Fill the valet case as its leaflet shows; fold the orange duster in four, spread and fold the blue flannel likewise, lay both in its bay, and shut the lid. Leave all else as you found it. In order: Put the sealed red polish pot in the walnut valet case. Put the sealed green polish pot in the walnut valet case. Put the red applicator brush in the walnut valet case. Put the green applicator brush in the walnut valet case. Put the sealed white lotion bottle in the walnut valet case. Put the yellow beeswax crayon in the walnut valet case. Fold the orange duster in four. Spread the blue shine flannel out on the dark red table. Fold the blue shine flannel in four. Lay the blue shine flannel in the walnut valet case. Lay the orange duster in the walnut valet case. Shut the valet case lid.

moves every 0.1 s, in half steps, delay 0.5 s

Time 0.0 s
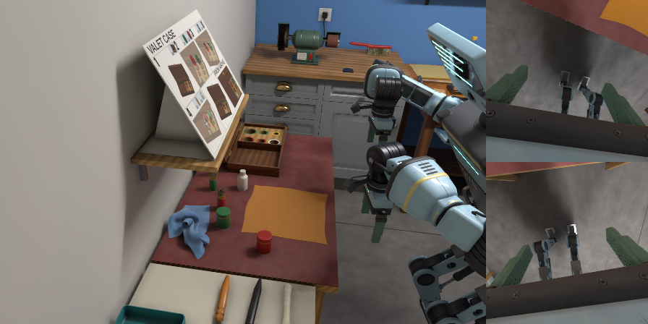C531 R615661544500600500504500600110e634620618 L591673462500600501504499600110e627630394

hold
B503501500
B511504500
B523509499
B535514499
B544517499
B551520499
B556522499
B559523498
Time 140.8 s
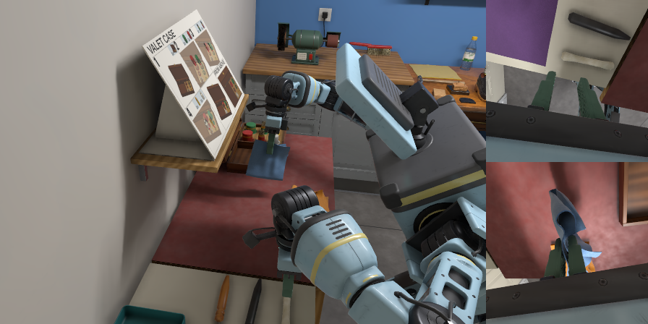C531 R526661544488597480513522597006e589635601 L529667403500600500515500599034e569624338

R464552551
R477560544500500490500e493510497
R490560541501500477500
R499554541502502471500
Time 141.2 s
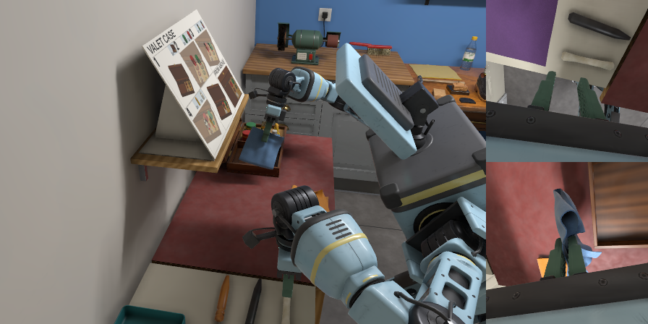C531 R521661561472593476507527596006e599638607 L529667403500600500515500599034e569624338

R505552544501502467500
R509550549504502471500
R509550551507502476500
R510548555509500486500
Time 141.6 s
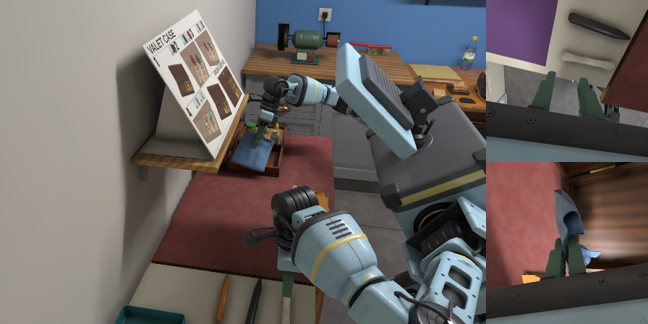C531 R515672572472593475507528596006e603642608 L529667403500600499515500599034e569624338

R509546553511500494500
R509542551512500497500
R507534541510500500500
R503518524
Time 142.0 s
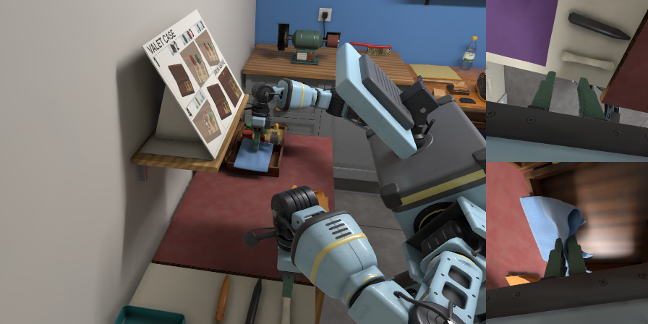C531 R516684583492597478514523596006e596644605 L529667403501600499515500599034e569624338

R502506508
hold
hold
hold
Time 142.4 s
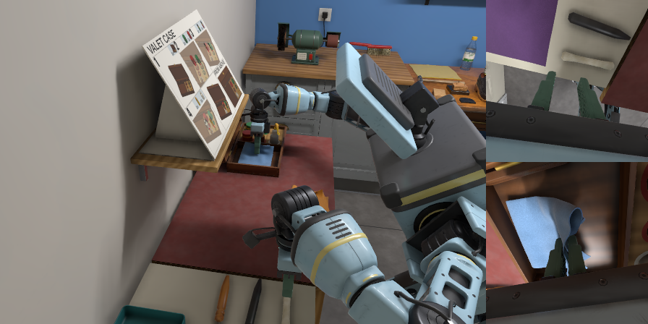C531 R518693594498599485515515598006e596646605 L529667403500600499515500599034e569624338

hold
hold
R500498500500500500520
hold
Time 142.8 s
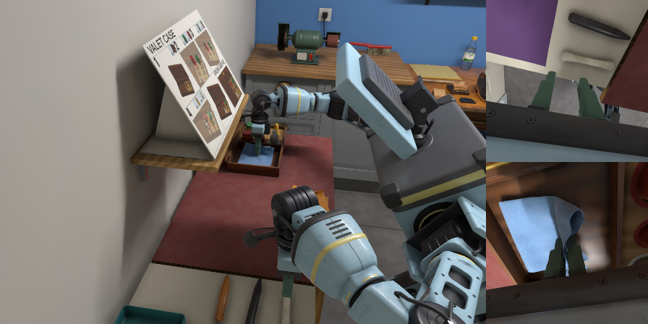C531 R518695595497599486515514598006e597647606 L529667403501600499515500599034e569624338

hold
hold
R499496506500506500500
R502486518500516498500
R504474528500522498500
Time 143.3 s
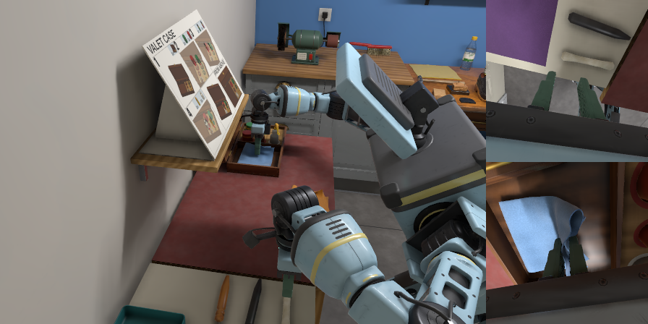C531 R518695596497599486515514598024e597647606 L529667403501600499515500599034e569624338

R505464532500524500500
R508450519502518500500
R514430497502506500500
R525436466502498500500
